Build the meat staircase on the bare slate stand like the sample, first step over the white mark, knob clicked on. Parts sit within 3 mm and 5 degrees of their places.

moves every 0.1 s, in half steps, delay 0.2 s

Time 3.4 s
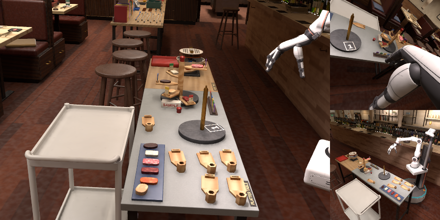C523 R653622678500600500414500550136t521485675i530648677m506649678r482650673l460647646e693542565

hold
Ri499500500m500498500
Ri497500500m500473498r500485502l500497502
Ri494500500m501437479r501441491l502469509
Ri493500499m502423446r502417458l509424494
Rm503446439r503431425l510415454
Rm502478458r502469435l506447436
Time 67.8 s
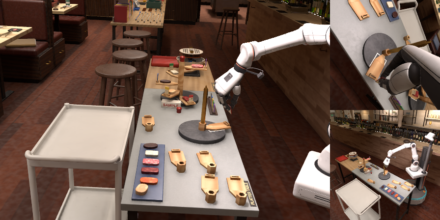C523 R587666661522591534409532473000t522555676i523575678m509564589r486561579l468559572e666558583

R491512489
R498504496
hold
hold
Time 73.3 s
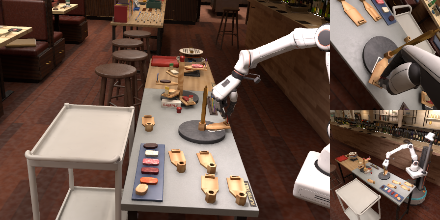C523 R583675660517597517407521471000t522556675i523575678m509564589r486561579l468559572e661561592

hold
R501498498
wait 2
R500498497499500502500
R500496497498500503500
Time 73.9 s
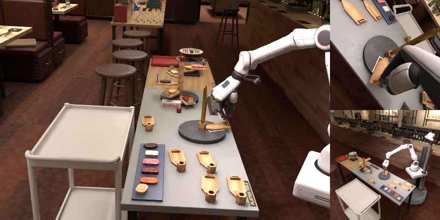C523 R584676660517597517407521471000t522556675i523575678m509564589r486561579l468559572e661562592

R504496498497498508500
R508496499496496512500
R513498499493496517500
R515498503489498519500
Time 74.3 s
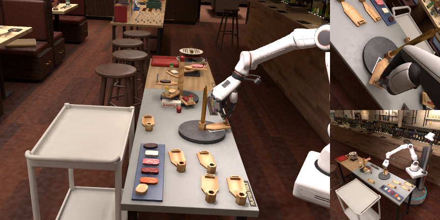C523 R583676660514598516406518470000t522556675i523575678m509564589r486561579l468559572e661562592

R515498506486498520500
R513500509483496517500
R509502511476496513500
R506502516473498508500
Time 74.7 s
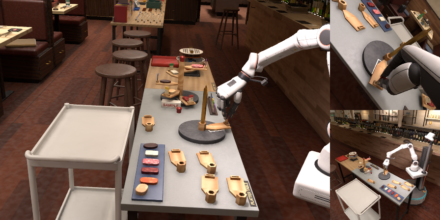C523 R585676660500600509406503467000t522556675i523575678m509564589r486561579l468559572e664562594

R501504516473498501500
R496506512476498493500
R497508508484498491500
R498508503492500494500
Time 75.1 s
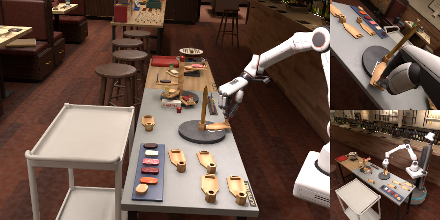C523 R586676662494599490407491465000t522556675i523575678m509564589r486561579l468559572e661567605

R500504500
R501500498
R501500498
hold
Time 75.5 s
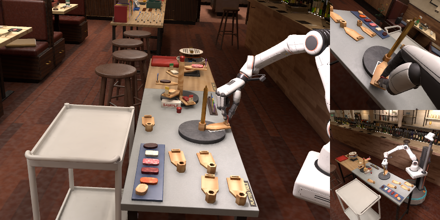C523 R586678663499598482407493465000t522556675i523575678m509564589r486561579l468559572e659571610

hold
Rt502514496i503485495
R501500498t501505498i501494498
Rt500499500i500500499
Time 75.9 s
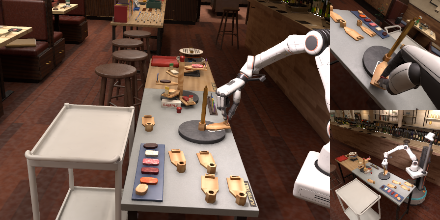C523 R586678663499598482406493465000t522556675i523575678m509564589r486561579l468559572e659571610

Rt500499500i500501500
R501500498t500499500i500502500
Rt500498500i499502500
Rt500495500i499506500m500500502r500499501l500499501
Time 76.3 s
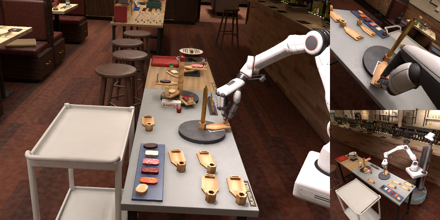C523 R586679663499598482406493465000t522554676i523577678m509564589r486561579l468559572e659571610

Rt500493500i499508500m500497505r500498506l501498505
Rt499495500m500497507r500498505l502496506
Rt499499501m500499510r500498509l501498507
Rm500500508r500499506
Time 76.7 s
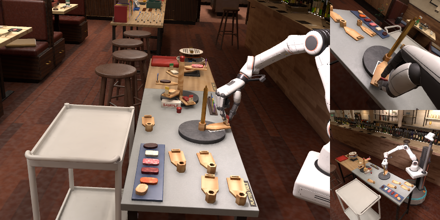C523 R586679663499598482406493465004t522547676i523584678m509561595r486559584l469556576e659571610

Rm499501506r500500505l501500503
Rm499500503r500500503l501500502
Rm500500503r500500503l501500502
Rm500500502l500500503
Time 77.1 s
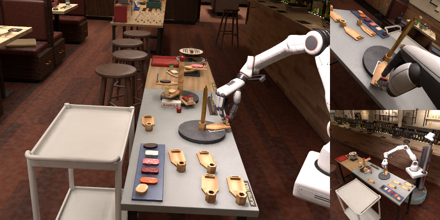C523 R586679663499598482406493465004t521548677i522585678m509562603r486559590l469555581e659571610

Rr500499502
hold
R500498497r500499501l501500501
R495498497
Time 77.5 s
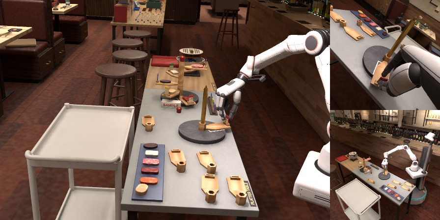C523 R586679663499598482406493465004t521548677i522585678m509561605r486558593l469555584e659571610

R493498495
hold
hold
hold
